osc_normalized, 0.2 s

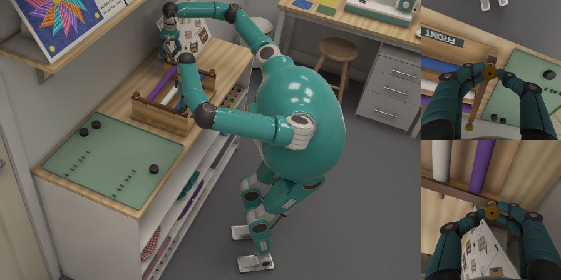R 488 -496 158, 0 0 -100, 99 -10 0, 17, tips 0 -17 145, 12 18 146, -12 16 146. L 439 -102 157, 0 0 -100, 23 97 0, 18, tips 0 18 145, 12 -18 146, -12 -18 147. Base. Camera 578 1351 1403, -13 -70 -70, -99 10 8

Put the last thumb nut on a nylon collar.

[0.000, 0.000, -0.040, 0.000, 0.000, 0.000, 0.96, 0.000, 0.000, 0.000, 0.000, 0.000, 0.000, 0.000, 0.000, 0.000, -0.001, -0.001, -0.035, 0.000, 0.000, 0.000, 0.95, 0.000, 0.000, 0.000, 0.000, 0.000, 0.000, 0.000, 0.000, 0.000, 0.000, 0.000, 0.000]
